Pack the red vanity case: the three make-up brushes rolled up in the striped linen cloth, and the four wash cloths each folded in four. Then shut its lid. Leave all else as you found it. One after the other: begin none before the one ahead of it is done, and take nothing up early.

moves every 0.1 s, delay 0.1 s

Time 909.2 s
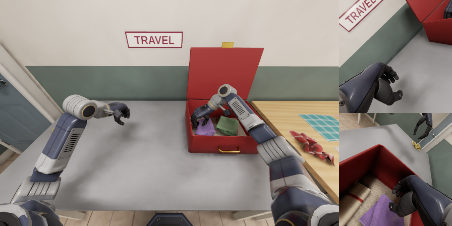C542 R549633362507600500400507497024t515527624i521566625m504566625r487567622l472569609e596595295 L446608351504599513475514404030t515476624i521431625m504430625r488430621l473428609e400610271 E500542

R500521499
R499521499
R500517498
R500512499
R501505499
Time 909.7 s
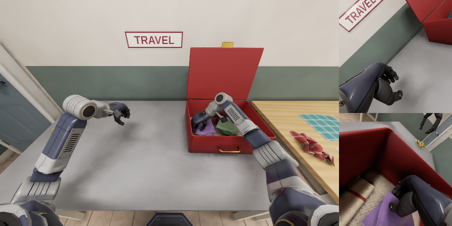C542 R549644362507600500400507497024t515527624i521566625m504566625r487567622l472569609e594599294 L446608351504599513475514404030t515476624i521431625m504430625r488430621l473428609e400610271 E500542

R500501499
hold
hold
R500500499t500504500i500495500m500496500r500495500l500495500
R499501499
R499502499t500505500i500494500m500496500r500495500l500495500
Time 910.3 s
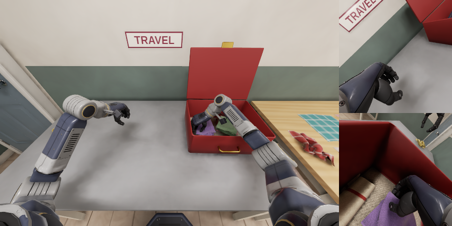C542 R549645362507600500400507497019t515529624i521563626m504563625r487563622l472565609e594599294 L446608351504599513475514404030t515476624i521431625m504430625r488430621l473428609e400610271 E500542

R499502499500501501500t500504500i500494500m500495500r500494500l500494500
Rt500504500i500494500r500495500l500494500
R500500499t500505500i500494500m500495500r500494500l500494500
Rt500505500i500493500m500495500r500494500l501494500
Rt500506499i500493499m500495500r500494500l501494500
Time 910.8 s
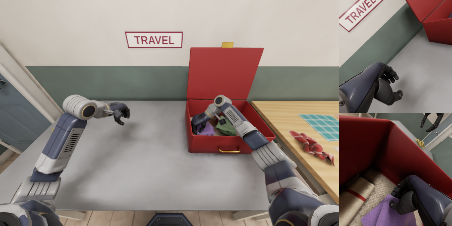C542 R549646362507600500400507498008t515533625i521556626m504557625r487555622l472557609e594600294 L446608351504599513475514404030t515476624i521431625m504430625r488430621l473428609e400610271 E500542

Rt500507499i500492498m500495500r500494500l500494500
Rt500507499i500492498m500495500r500494500l500494500
Rt499503499m500494499
Ri499497499m500493499r500497499
Rt499503499m500493499
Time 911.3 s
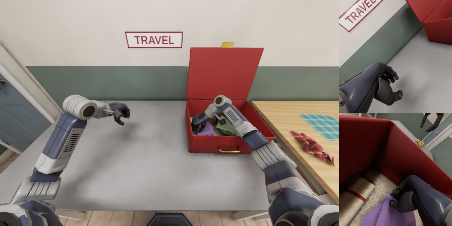C542 R549646362507600500400507498004t516532626i522551626m504552626r487548622l472549610e594600294 L446608351504599513475514404030t515476624i521431625m504430625r488430621l473428609e400610271 E500542

Rt500517495i498492497m501497498
Rt502528490i498488495m501495496
Rt503536485i498483492m501493494
Rm501492495
hold
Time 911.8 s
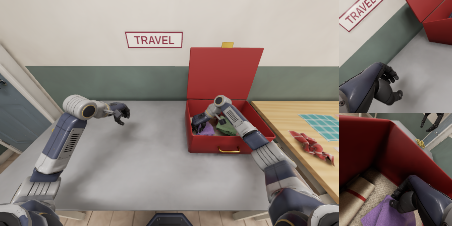C542 R549646362507600500400507498002t516534625i520550626m504552625r487547621l472549610e594600294 L446608351504599513475514404030t515476624i521431625m504430625r488430621l473428609e400610271 E500542

Ri498482492
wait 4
R501500499
hold
hold
hold
R501492499
R502483500
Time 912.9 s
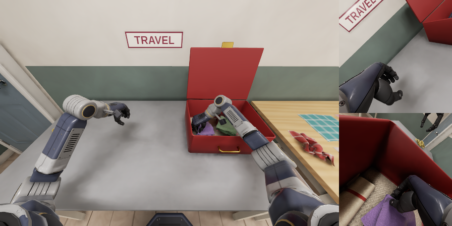C542 R549646362507600500400507498001t516535625i521551626m505552626r487547621l472549610e594599294 L446608351504599513475514404030t515476624i521431625m504430625r488430621l473428609e400610271 E500542

R503475501500501501500e505487505
R504469502
R504466502500501501500
R503466501500501501500
R502467500500502501500
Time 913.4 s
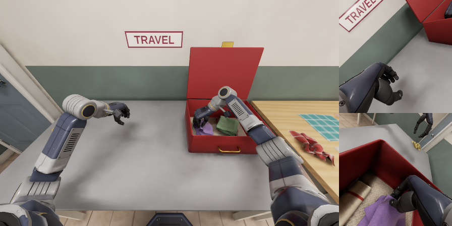C542 R551630363505600500400505499001t516535625i521551626m505552626r487547621l472549610e596592296 L446608351504599513475514404030t515476624i521431625m504430625r488430621l473428609e400609272 E500542

R501467499500503502500
R501467499500505502500
R500466499501507502500e506487501
R500466498501508503500e507487500
R501467497500508503500e505489500
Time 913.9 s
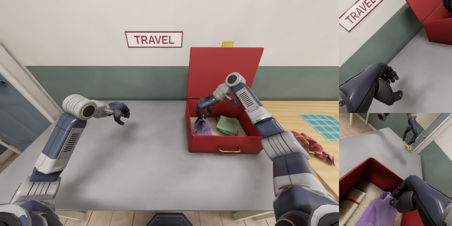C542 R551611363502600501400502509001t516535625i521551626m505552626r487547621l472549610e600585296 L446608351504599513475514404030t515476624i521431625m504430625r488430621l473428609e400609271 E500542

R501467497500507503500e504488501
R500467497500507502500e504486501
R500466497501508502500
R500467497501508503500
R500468496501508503500
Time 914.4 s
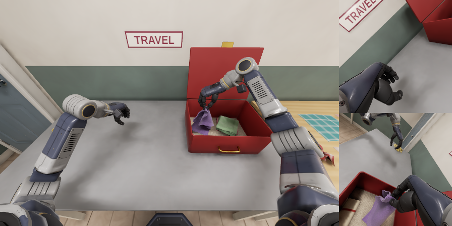C542 R551593362497600502403496523001t516536625i521551626m505553626r487547621l472549610e602579296 L446608351504599513475514404030t515476624i521431625m504430625r488430621l473428609e400609271 E500542

R499468495501509503500
R498467494501510503500
R497467492502511503500e508488495
R495468491502511504500
R494469490501510504500
